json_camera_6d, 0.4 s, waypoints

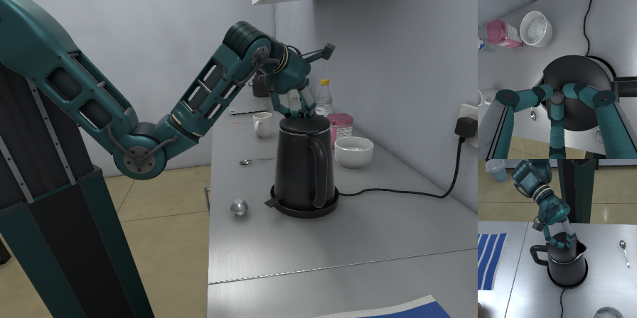R 151 -116 643, 46 57 68, -43 81 -39, 16, tips 0 -16 152, 15 9 153, -14 8 152. Camera 436, -10 -90 -43
{"arm": {"position": [0.151, -0.116, 0.643], "rotation": [0.774, 0.113, -0.623, -0.433, 0.812, -0.391], "gripper": 0.016, "thumb": [0.000, -0.016, 0.152], "index": [0.015, 0.009, 0.153], "middle": [-0.014, 0.008, 0.152]}}

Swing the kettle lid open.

{"arm": {"position": [0.150, -0.128, 0.625], "rotation": [0.788, 0.282, -0.548, -0.453, 0.868, -0.204], "gripper": 0.002, "thumb": [0.000, -0.003, 0.145], "index": [-0.006, -0.004, 0.140], "middle": [0.004, -0.003, 0.140]}}
